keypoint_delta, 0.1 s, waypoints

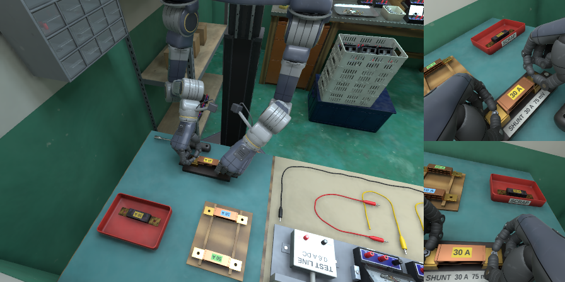R -64 597 416, 30 93 -22, -61 1 -80, 0, tips 18 36 106, 19 57 108, 6 44 64, -10 41 57, -22 41 52. L 31 597 390, -30 93 22, 60 0 80, 0, tips 18 -35 106, 19 -56 108, 7 -44 64, -9 -41 58, -21 -41 53. Base. Camera 633, 0 77 64, 100 0 0

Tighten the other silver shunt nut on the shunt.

R493500476506499560528499541t500496501i500503500m500499501r500500501l501500500 L508502524472500461494500443t500504500i499497499m500500501r500500500l500500501 B500500500
